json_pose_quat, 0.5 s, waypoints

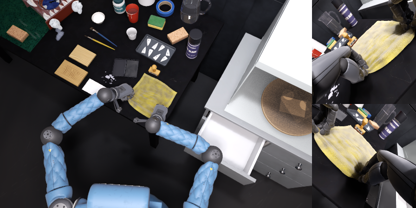R 655 -73 197, 0 0 -100, 97 -24 0, 1, tips 16 36 125, 24 51 125, 6 54 124, -13 47 121. L 737 101 196, 0 0 -100, -79 62 -1, 0, tips 18 -43 121, 25 -58 125, 6 -55 124, -13 -52 121. Camera 219 -129 1598, 34 5 -94, 13 -99 -1
{"right": {"position": [0.655, -0.073, 0.197], "rotation": [0.001, 0.788, 0.616, 0.003], "gripper": 0.001, "thumb": [0.016, 0.036, 0.125], "index": [0.024, 0.051, 0.125], "middle": [0.006, 0.054, 0.124], "ring": [-0.013, 0.047, 0.121]}, "left": {"position": [0.737, 0.101, 0.196], "rotation": [0.001, -0.438, 0.899, -0.002], "gripper": 0.000, "thumb": [0.018, -0.043, 0.121], "index": [0.025, -0.058, 0.125], "middle": [0.006, -0.055, 0.124], "ring": [-0.013, -0.052, 0.121]}}

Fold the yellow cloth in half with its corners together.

{"right": {"position": [0.654, -0.073, 0.222], "rotation": [-0.001, 0.785, 0.619, -0.001], "gripper": 0.000, "thumb": [0.022, 0.079, 0.103], "index": [0.022, 0.028, 0.113], "middle": [0.006, 0.043, 0.118], "ring": [-0.012, 0.047, 0.121]}, "left": {"position": [0.737, 0.102, 0.222], "rotation": [0.001, -0.439, 0.899, 0.000], "thumb": [0.022, -0.071, 0.106], "index": [0.023, -0.036, 0.115], "middle": [0.006, -0.045, 0.119], "ring": [-0.013, -0.051, 0.121]}}
